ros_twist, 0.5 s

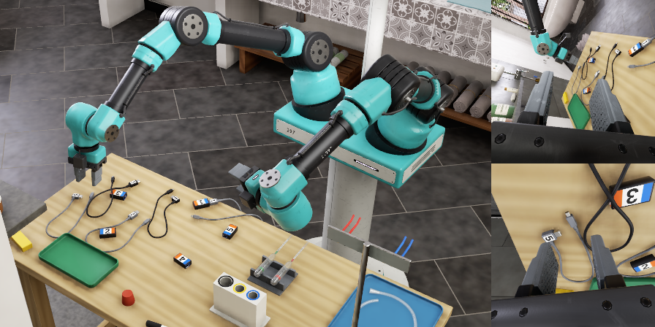R 768 -437 73, 12 3 -99, -32 95 -1, 41. L 686 66 276, -24 -95 -18, -26 24 -93, 45. Camera 1722 921 1362, -61 -50 -61, -63 77 0

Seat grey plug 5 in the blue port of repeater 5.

right_twist: {linear: {x: 0.043, y: -0.062, z: -0.037}, angular: {x: 0.09, y: -0.11, z: 0.32}}
right_gripper: {position: 0.041}
left_twist: {linear: {x: 0.000, y: 0.000, z: 0.000}, angular: {x: 0.00, y: 0.00, z: 0.00}}
left_gripper: {position: 0.045}
